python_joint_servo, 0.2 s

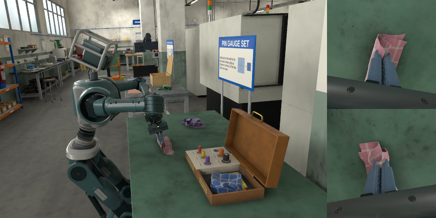R joints 97 35 -111 126 -108 73 3, 374 -104 72, 21 1 -98, -98 -2 -21, 3. L joints 90 41 -104 127 -111 79 -1, 377 128 72, 21 1 -98, 98 1 21, 3. Torso joints 366. Base. Camera 208 -1462 634, 13 96 -26, 99 -15 -5
right.servo_j([1.697, 0.609, -1.944, 2.195, -1.882, 1.268, 0.055])
right.gripper.move(0.003)
left.servo_j([1.564, 0.717, -1.810, 2.215, -1.937, 1.386, -0.010])
left.gripper.move(0.003)
torso.move(0.366)
base.move(0.000, 0.000, 0.000)

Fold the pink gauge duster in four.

right.servo_j([1.667, 0.602, -1.977, 2.262, -2.007, 1.277, 0.161])
right.gripper.move(0.006)
left.servo_j([1.531, 0.717, -1.848, 2.287, -2.073, 1.394, 0.088])
left.gripper.move(0.005)
